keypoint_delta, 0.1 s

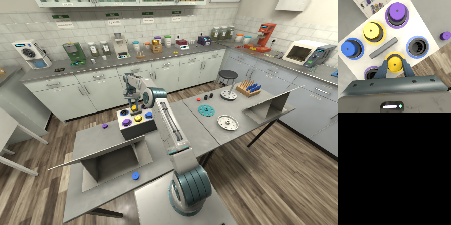R -276 600 661, -2 97 -25, -100 1 9, 40. Base. Camera 1623, 0 71 71, 100 0 0

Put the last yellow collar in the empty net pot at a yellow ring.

R500506500493500501506500500 B500500500
